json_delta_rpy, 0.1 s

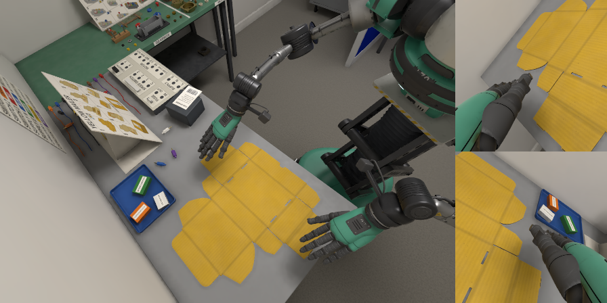R 613 -150 912, -5 -1 -100, 98 21 -5, 29, tips 56 104 75, 26 142 99, 4 153 102, -18 145 97, -39 121 88. L 459 223 908, -5 1 -100, -100 -1 5, 28, tips 56 -104 75, 26 -141 101, 5 -153 102, -18 -145 97, -39 -121 88. Base. Camera 697 237 1559, -9 -49 -87, -92 37 -12

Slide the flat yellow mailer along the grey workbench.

{"right": {"position": {"x": 5.4, "y": -0.9, "z": -21.1}, "rotation": {"roll": -0.1, "pitch": 0.4, "yaw": 1.1}, "grip": 0.31, "index": {"index_x": 0.9, "index_y": -1.1, "index_z": 1.2}}, "left": {"position": {"x": 7.4, "y": -2.8, "z": -19.3}}}
